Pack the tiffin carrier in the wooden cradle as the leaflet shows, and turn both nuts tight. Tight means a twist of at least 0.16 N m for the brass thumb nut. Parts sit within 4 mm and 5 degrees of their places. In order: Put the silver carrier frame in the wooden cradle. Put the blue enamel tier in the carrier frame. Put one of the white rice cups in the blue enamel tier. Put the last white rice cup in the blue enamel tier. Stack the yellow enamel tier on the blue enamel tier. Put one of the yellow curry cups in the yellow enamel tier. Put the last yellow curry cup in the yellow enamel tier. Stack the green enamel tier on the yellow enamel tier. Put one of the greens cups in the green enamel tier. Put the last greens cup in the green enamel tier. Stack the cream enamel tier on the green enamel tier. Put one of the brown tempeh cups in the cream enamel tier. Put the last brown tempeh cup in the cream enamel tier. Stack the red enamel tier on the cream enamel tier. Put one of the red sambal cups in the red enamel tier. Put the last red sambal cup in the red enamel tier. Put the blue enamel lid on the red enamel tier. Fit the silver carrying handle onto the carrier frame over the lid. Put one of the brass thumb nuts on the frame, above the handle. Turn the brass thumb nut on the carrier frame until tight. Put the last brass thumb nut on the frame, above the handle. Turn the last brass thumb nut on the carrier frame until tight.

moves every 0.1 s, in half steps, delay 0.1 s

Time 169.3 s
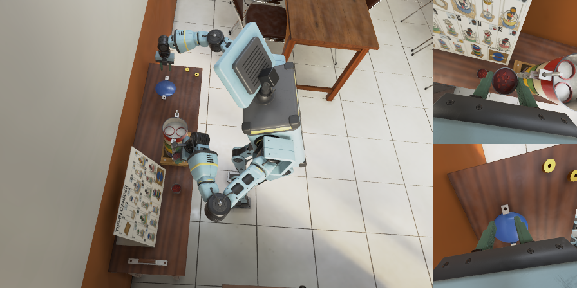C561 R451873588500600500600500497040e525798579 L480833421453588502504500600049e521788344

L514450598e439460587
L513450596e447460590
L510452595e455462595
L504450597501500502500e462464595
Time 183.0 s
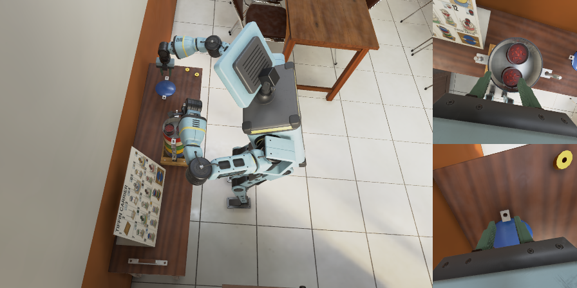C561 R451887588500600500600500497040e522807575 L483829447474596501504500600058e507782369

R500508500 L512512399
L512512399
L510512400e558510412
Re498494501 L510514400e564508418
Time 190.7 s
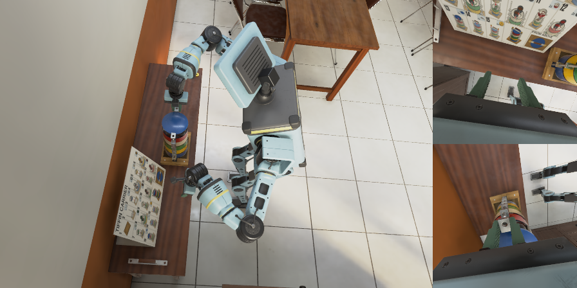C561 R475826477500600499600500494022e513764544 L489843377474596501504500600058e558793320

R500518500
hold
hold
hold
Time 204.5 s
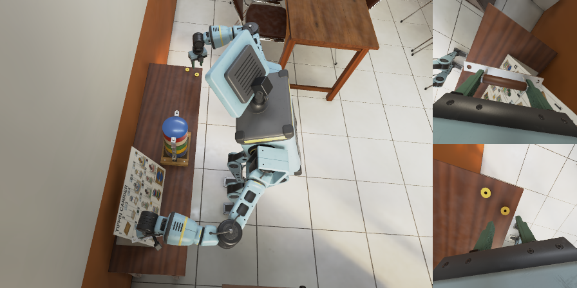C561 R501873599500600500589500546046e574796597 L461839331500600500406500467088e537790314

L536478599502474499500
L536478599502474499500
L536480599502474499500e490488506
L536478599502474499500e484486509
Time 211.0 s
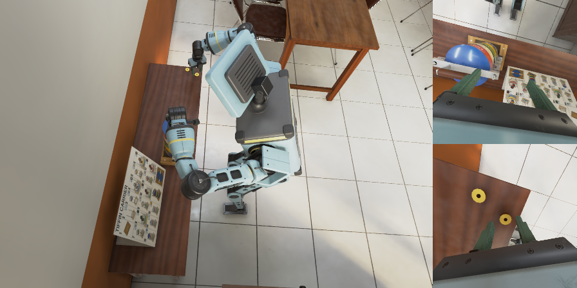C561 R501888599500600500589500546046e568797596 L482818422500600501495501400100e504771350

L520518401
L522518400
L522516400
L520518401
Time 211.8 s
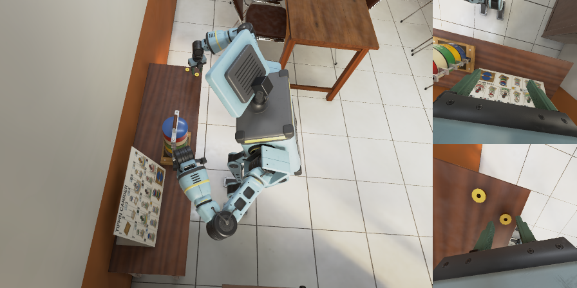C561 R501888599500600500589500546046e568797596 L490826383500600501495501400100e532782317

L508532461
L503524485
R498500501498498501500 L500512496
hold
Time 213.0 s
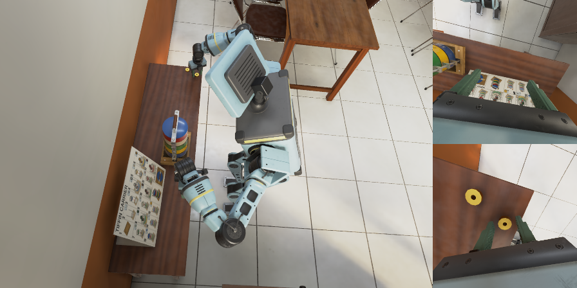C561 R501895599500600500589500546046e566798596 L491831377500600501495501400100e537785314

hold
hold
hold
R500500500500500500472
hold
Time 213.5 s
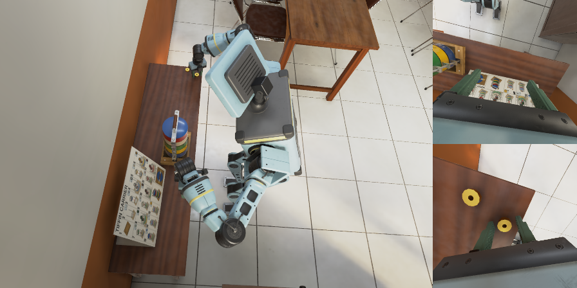C561 R501896599500600500589500546045e565798596 L491831377500600501495501400100e537785314

hold
hold
hold
hold
R500492500
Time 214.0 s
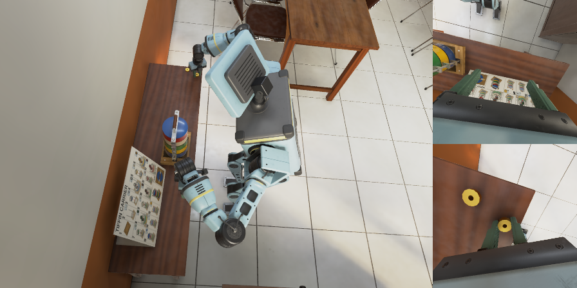C561 R501896599500600500589500546025e565798596 L491831377500600501495501400100e537785314

R500478500
R499464494500498500500
R499452482
R497452467500492500500
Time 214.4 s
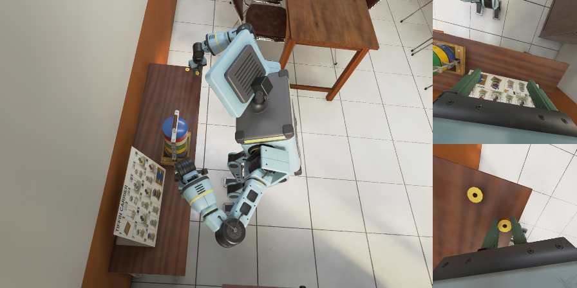C561 R501887596500600500588500547025e569797596 L491831377500600501495501400100e537785314

R498460455500480500500
R497464437500472500500
R494460421500470500500
R493456407500468500500
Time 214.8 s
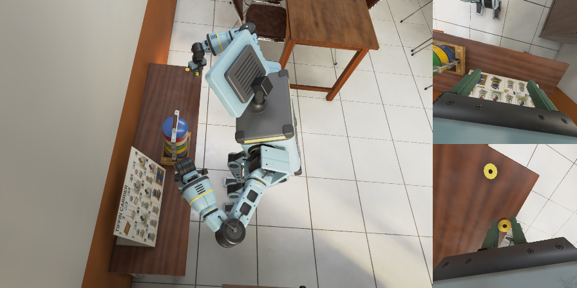C561 R500880584500600500579500562025e571796597 L491831377500600501495501400100e537785314

R493456403500468500500
R496456403500468500500
R494456404500468500500e462484494
R494456404499468498500e454478492
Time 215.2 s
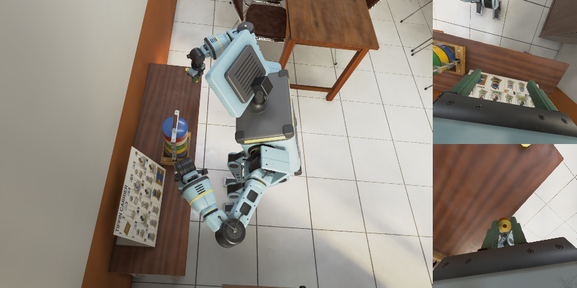C561 R499870563499600500561500579025e565794596 L491831377500600501495501400100e537785314

R493456403499468498500
R494458404500468500500
R494456404500468500500
R494456404500468500500
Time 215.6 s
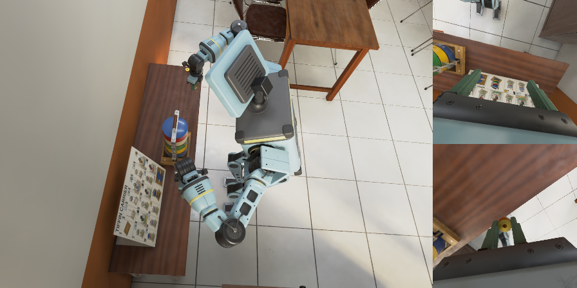C561 R497861541500600501540500592025e553790592 L491831377500600501495501400100e537785314

R493456403499468498500e429468469
R493456403499468498500e423466458
R494456404500468500500e425468453
R494458404500468500500e426468447
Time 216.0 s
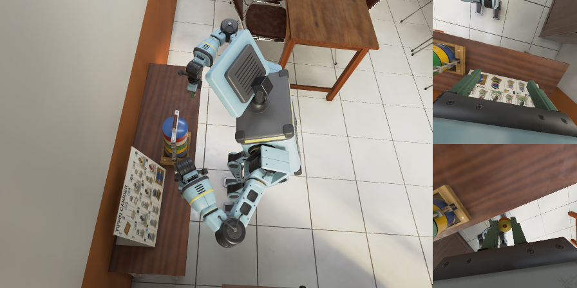C561 R495851520500600501517499599025e536783584 L491831377501600501495501400100e537785314

R492454405498468501500e431464443
R491456404498468501500
R491456404500468500500
R494458404500468500500
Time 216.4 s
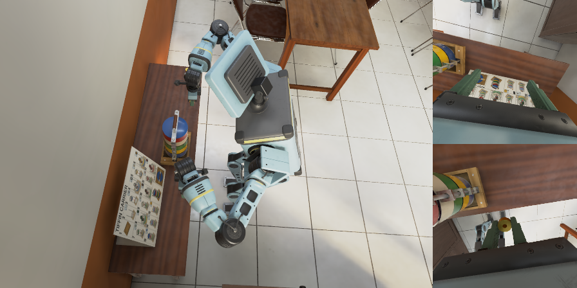C561 R493840496500600500489500599025e521776570 L491831377500600501495501400100e537785314

R494456404500468500500e447468422
R492456405499468498500e452470419
R491456404499468498500e457472416
R493458403500468500500e461476412
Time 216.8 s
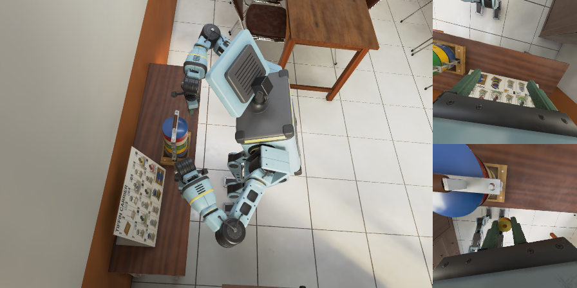C561 R492832478501600500468500595025e510770552 L491831377500600501495501400100e537785314

R493456403500468500500e469476412
R493456403498470501500e475478411
R494456404498470501500e479484411
R493458410500466500500e485486412
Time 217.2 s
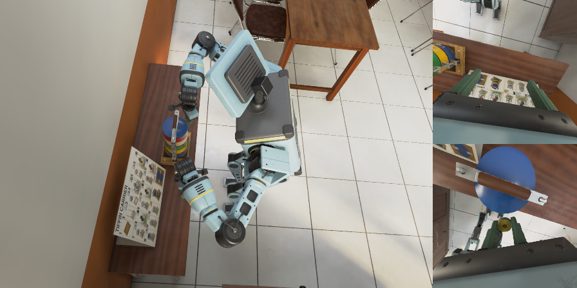C561 R490822456500600500447500585025e505765532 L491831377500600501495501400100e537785314

R492468424500464500500e491490423
R482470432498468501500e495494434
R468474435500472500500e496498429
R450484448500474500500
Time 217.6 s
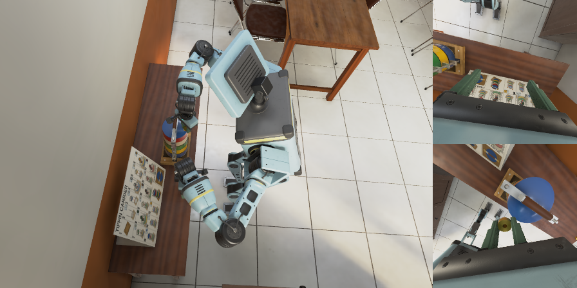C561 R486815440500600500428500569025e503763515 L491831377500600501495501400100e537785314

R434508473500474500500
R437524494498476501500
R460532502498482501500
R483526503498488501500
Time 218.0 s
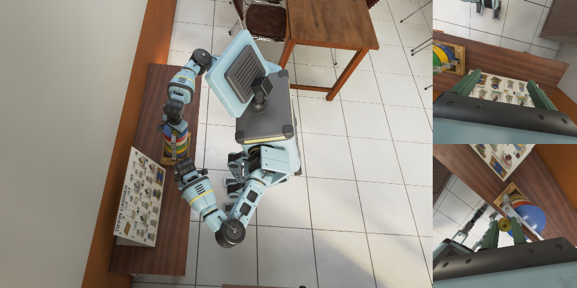C561 R474819437500600500417500556025e501769509 L491831377500600501495501400100e537785314

hold
R500502500
hold
hold
hold
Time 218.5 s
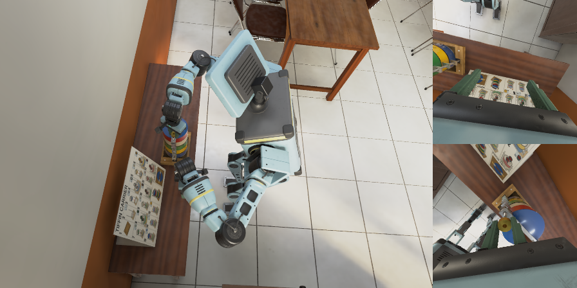C561 R474821437500600499416500554025e501770510 L491831377500600501495501400100e537785314

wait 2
R496510498
R494522497
R495526496e498504492
R499522498e499502498
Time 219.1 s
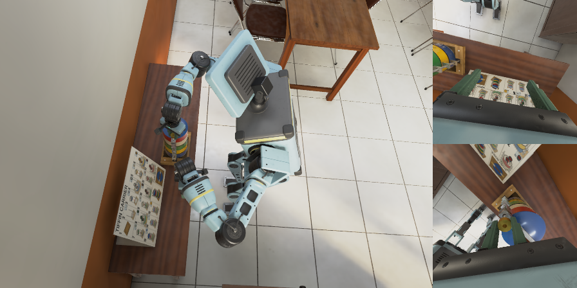C561 R473824437500600500416500554025e500772509 L491831377500600501495501400100e537785314

R500516500
R500514500
R500510500
hold
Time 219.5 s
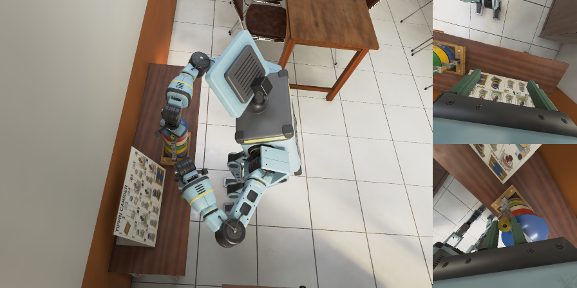C561 R473827437500600499416500554025e500773509 L491831377500600501495501400100e537785314

hold
hold
R500506500
R500514500
R500512500
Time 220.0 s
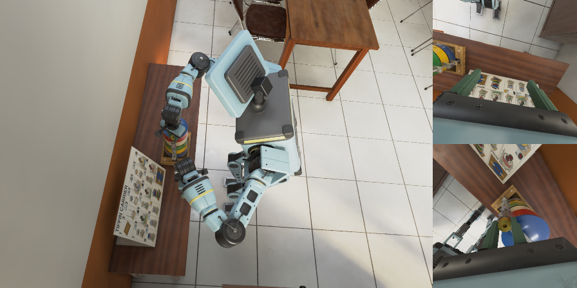C561 R473828437500600499416500554025e500774509 L491831377500600501495501400100e537785314

hold
hold
R500504500500516500500
R500502500500536500500
R500502500500566500500e502488496
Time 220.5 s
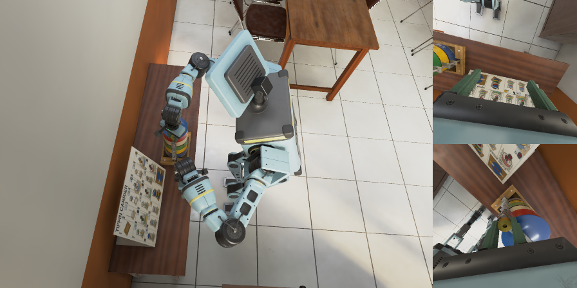C561 R473828437500600499423500564025e500774509 L491831377500600501495501400100e537785314

R500502500500594500500
R500502500501606502500
R500502500503606501500e502486496
R500502500500606500500e504482495
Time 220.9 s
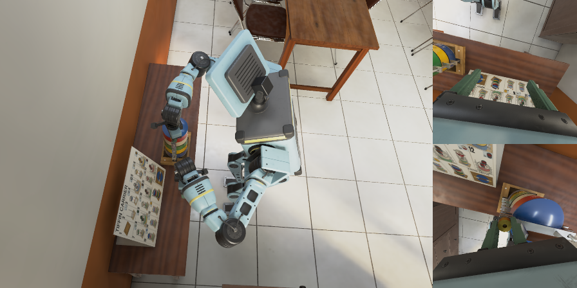C561 R473828437500600500487501599025e501771509 L491831377500600501495501400100e537785314

R500502500500608500500
R500502500502608499500e509480495
R500502500502608499500
R501502502501608502500e508478493
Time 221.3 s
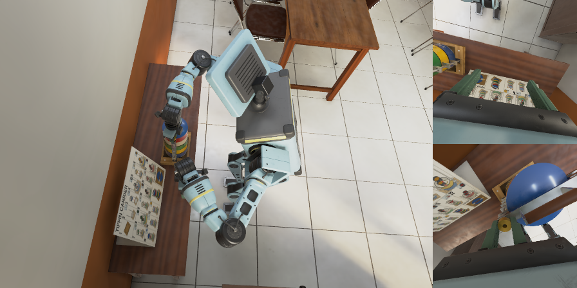C561 R473828437500600499554500584025e502767508 L491831377500600501495501400100e537785314

R501502502501608502500
R501502502502608499500e509478492
R501502502502608499500
R501502502502606499500
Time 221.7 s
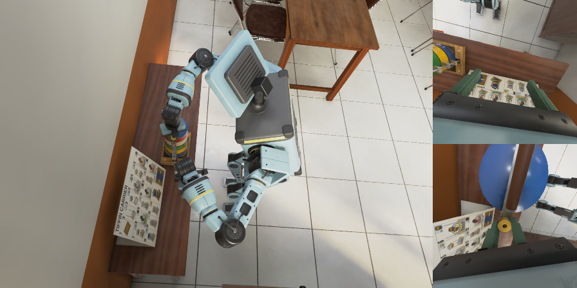C561 R473828436500600499600500508025e504762507 L491831377500600501495501400100e537785314

R501502502502606499500e510480490
R501502502502608499500
R501502502502608499500e514476488
R502502503502608499500
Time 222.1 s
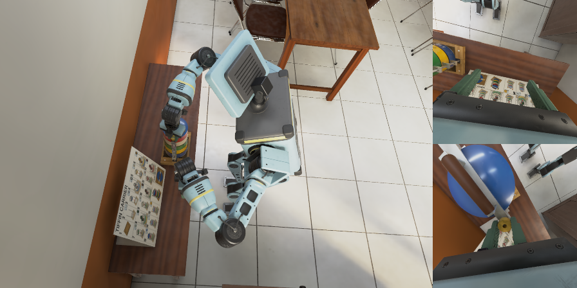C561 R473828436500600499575499434025e506757505 L491831377500600501495501400100e537785314

R504502502502608499500e515474487
R504502502502608499500
R504502502502608499500e516476484
R504502502502606499500
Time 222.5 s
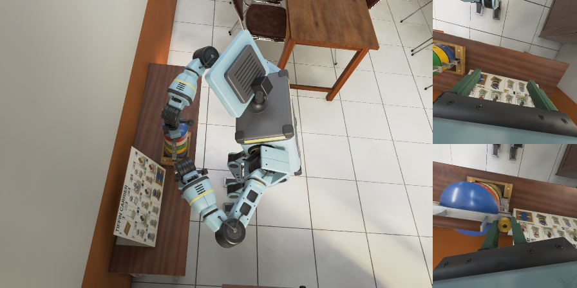C561 R473828436500600499504499400025e509752502 L491831377500600501495501400100e537785314

R504502502503606501500
R503502501502606499500
R503502501502604499500e502498496
R503502501503602501500
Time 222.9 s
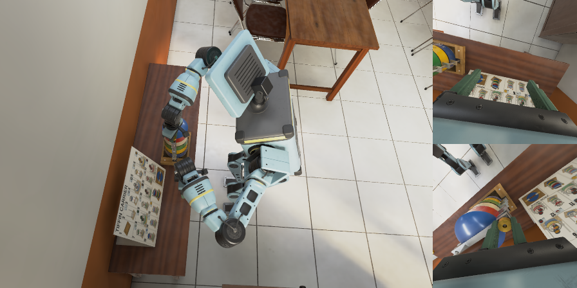C561 R473828437499600499432499427025e512749499 L491831377500600501495501400100e537785314

R501502502502602499500e499502498
R503502501502604499500
R503502501502602499500
R503502501502570499500
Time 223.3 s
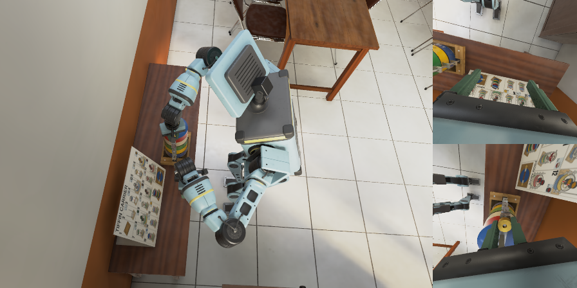C561 R473828437500600499401500486025e513748498 L491831377500600501495501400100e537785314

R501502502502528499500
hold
R501502502502500499500
hold
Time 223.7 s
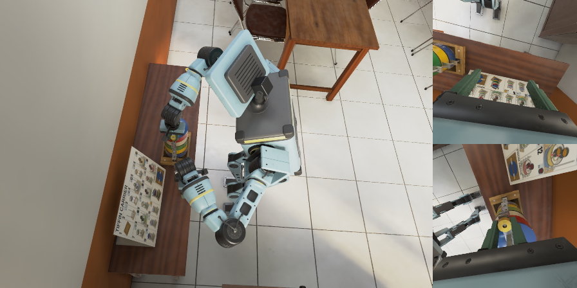C561 R473828437500600499400500509025e514747497 L491831377500600501495501400100e537785314

R501502502502498499510
R501502502502498499509
hold
R500500500
hold
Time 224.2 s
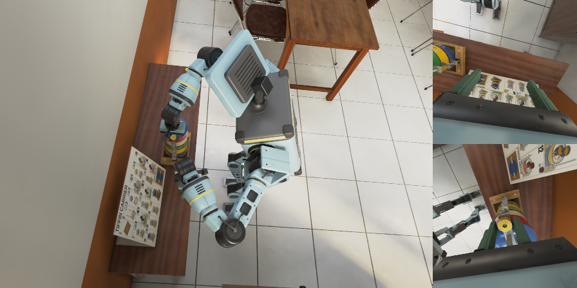C561 R473829437500600500400500508034e513747497 L491831377500600501495501400100e537785314

R499500498500488500500
R499502498500470500500e486518515
R499500498500440500500e471536530
R500500500500410500500
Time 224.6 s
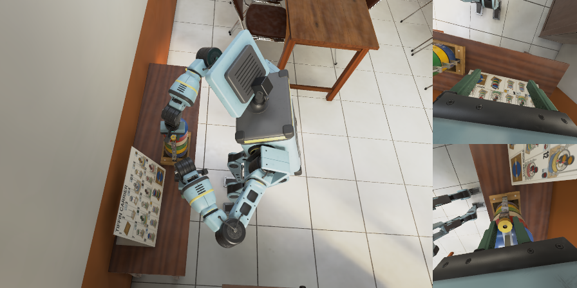C561 R473829436500600500401500484034e510751500 L491831377500600501495501400100e537785314

R498500501497394499500
R500500500499390498500
R500500500500390500500e487522514
R499500498500392500500
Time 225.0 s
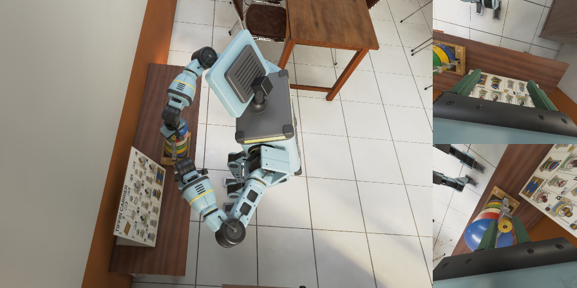C561 R473829437500600500444499417034e506758505 L491831377500600501495501400100e537785314

R502500499500392500500e489522509
R500500500499390498500
R500500500499390498500e491520508
R500500500500390500500
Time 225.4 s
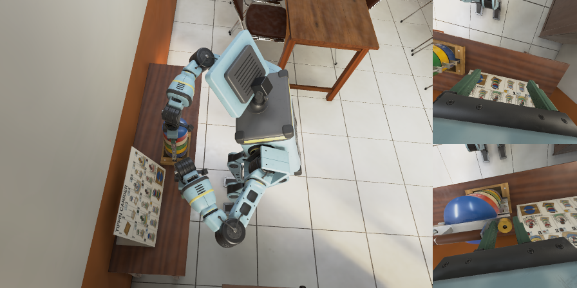C561 R473829437500600499532499405034e503763507 L491831377500600501495501400100e537785314

R500500500500390500500
R500502500500390500500e491522505
R499498498500390500500
R500498500500390500500e495514503
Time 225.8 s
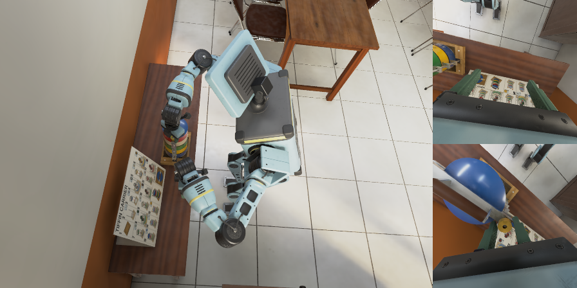C561 R473829436500600499587500450034e502768508 L491831377500600501495501400100e537785314

R500500500500392500500
R500500500500392500500e495516503
R500502500502390499500
R500500500502390499500e497516502
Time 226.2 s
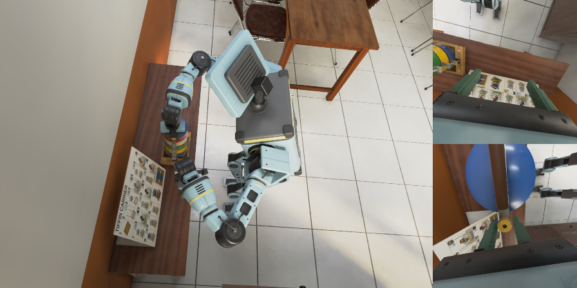C561 R473829437500600500596500530034e500771509 L491831377500600501495501400100e537785314

R500500500500390500500
R500500500500390500500e498512504
R500500500499390498500
R499500498500390500500e497512499
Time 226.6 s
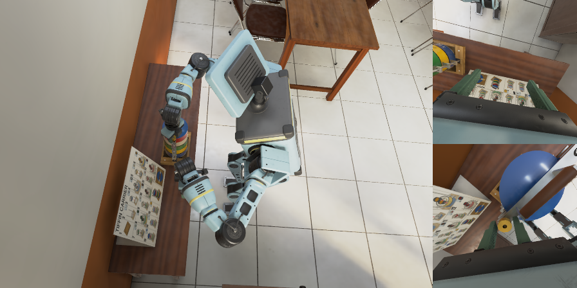C561 R473829437500600500543500590034e500775509 L491831377500600501495501400100e537785314

R500502500500392500500
R500498500500390500500e497510499
R500500500500390500500
R500500500500394500500e498504497
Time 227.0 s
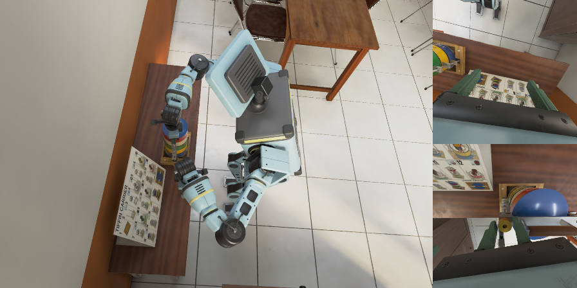C561 R473829437500600500463500593034e499777509 L491831377500600501495501400100e537785314

R500500500500428500500
R500498500500470500500
hold
R500500500500500500483
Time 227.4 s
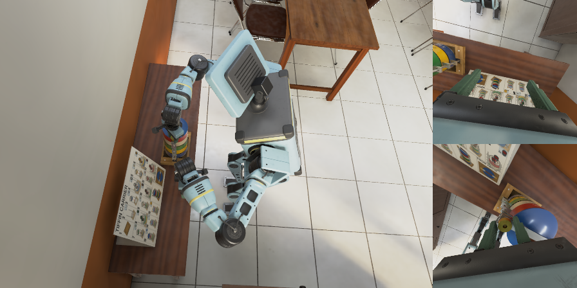C561 R473829437500600500435500576034e499778509 L491831377500600501495501400100e537785314

hold
hold
hold
R500500500500504500500
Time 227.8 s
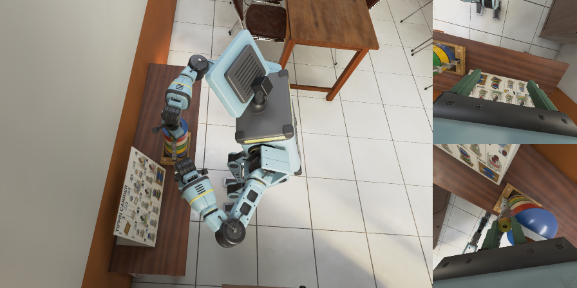C561 R473829437500600500435500576025e499778509 L491831377500600501495501400100e537785314

R500500500500538500500
R500502500500580500500
R500502500500604500500e503490501
R500502500500610500500
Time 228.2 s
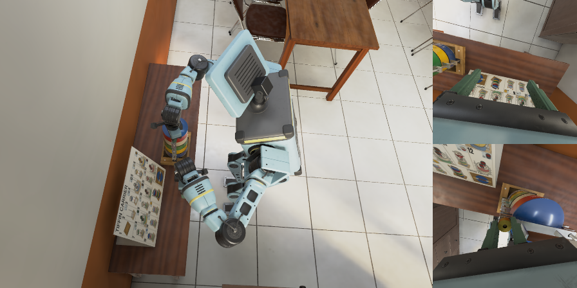C561 R473829437500600500479500598025e499777509 L491831377500600501495501400100e537785314

R500502500500610500500e502486496
R500502500500608500500
R500502500500608500500e502484496
R500502500500610500500
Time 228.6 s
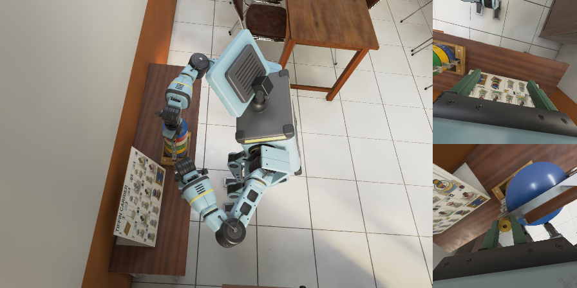C561 R473829437501600499565500576025e500773509 L491831377501600501495501400100e537785314

R502502499501610502500
R500502500501610502500e503482498
R500502500500610500500
R500502500500610500500
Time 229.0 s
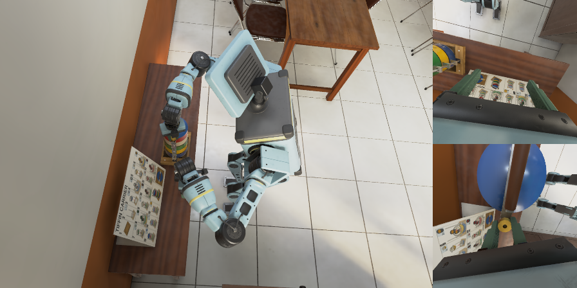C561 R473829437500600499600500503025e501770509 L491831377500600501495501400100e537785314

R499502498501608502500e507482496
R499502498501608502500
R500502500500610500500e507478492
R500502500500610500500
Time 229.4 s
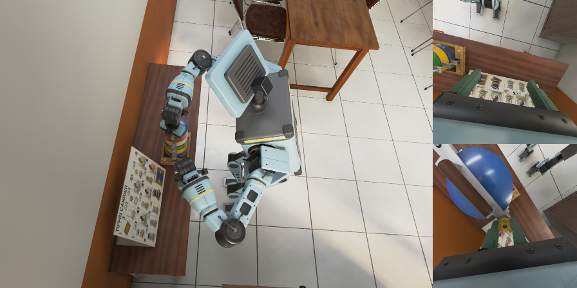C561 R473829437500600499571499429025e502767508 L491831377500600501495501400100e537785314

R500502500501610502500
R500502500501610502500e508478491
R500502500500608500500
R500502500501608502500
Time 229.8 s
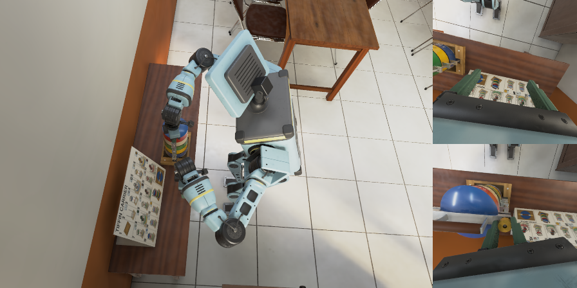C561 R473829437500600499507499400025e504762507 L491831377500600501495501400100e537785314

R500502500503610501500e512476484
R500502500500610500500
R500502500500610500500e514474488
R500502500502610499500
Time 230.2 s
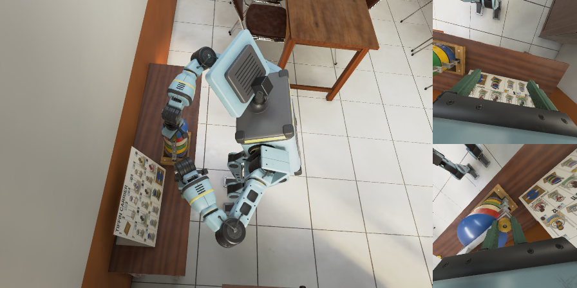C561 R473829436500600499431499427025e506757504 L491831377500600501495501400100e537785314

R501502502503610501500
R501502502503608501500e516476484
R501502502502608499500
R501502502503606501500e519476477
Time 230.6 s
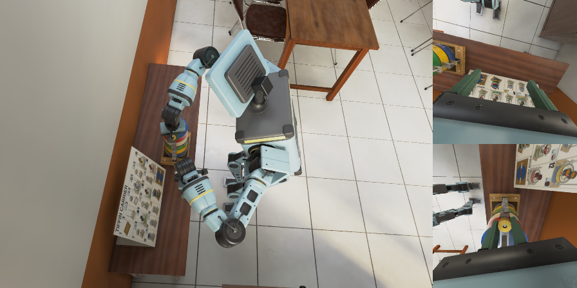C561 R473829436500600499400500501025e509752501 L491831377500600501495501400100e537785314

R501502502503574501500
R501502502502530499500
hold
hold
